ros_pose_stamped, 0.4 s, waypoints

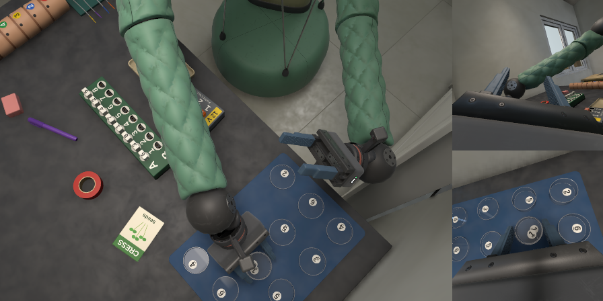R 1033 121 24, 32 55 -77, 84 -53 -3, 58. L 836 132 209, 27 -81 52, -75 -51 -41, 72. Camera 1072 62 881, -30 -8 -95, -24 97 0
right_pose: {position: {x: 1.0327, y: 0.1210, z: 0.0236}, orientation: {x: -0.827, y: -0.450, z: -0.288, w: 0.174}}
right_gripper: {position: 0.0578}
left_pose: {position: {x: 0.8357, y: 0.1320, z: 0.2085}, orientation: {x: 0.315, y: -0.378, z: 0.811, w: 0.317}}
left_gripper: {position: 0.0716}

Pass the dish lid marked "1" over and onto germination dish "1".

right_pose: {position: {x: 1.0332, y: 0.1205, z: 0.0221}, orientation: {x: -0.828, y: -0.450, z: -0.285, w: 0.173}}
right_gripper: {position: 0.0717}
left_pose: {position: {x: 0.8361, y: 0.1315, z: 0.2089}, orientation: {x: 0.315, y: -0.379, z: 0.811, w: 0.316}}
